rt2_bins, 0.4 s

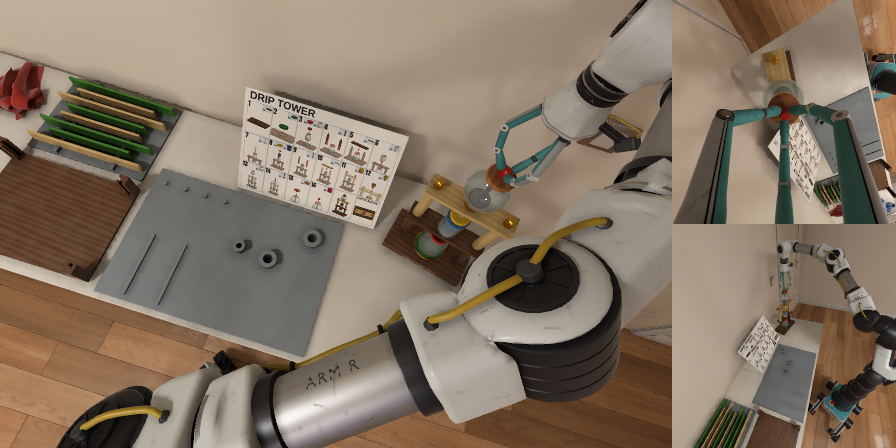R -38 -878 454, 1 2 -100, 47 88 2, 14, tips 0 -12 199, 11 8 199, -12 8 199. Base. Camera -25 -374 1001, 20 -33 -92, -69 -72 10

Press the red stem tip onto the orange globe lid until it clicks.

0 128 128 127 128 128 128 231 128 116 132 150 137 137 107 138 137 128 128 128
